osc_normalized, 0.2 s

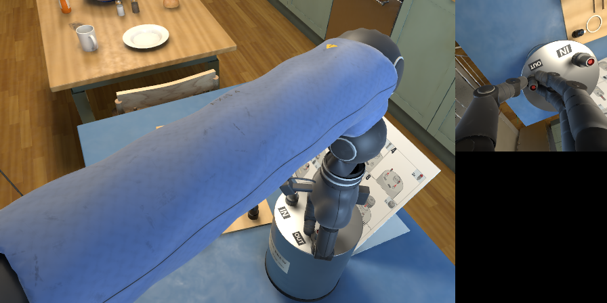R 882 -350 243, 0 0 -100, 35 94 0, 14, tips 0 -18 176, 15 16 178, -15 20 178. Base. Camera 651 -658 845, 13 67 -73, 98 -19 0

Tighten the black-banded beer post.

[-0.006, 0.008, -0.001, 0.001, 0.000, -0.569, 1.00, 0.000, 0.000, 0.000, 0.000, 0.000, 0.000, 0.000, 0.000, 0.000, 0.000, 0.000, 0.000]
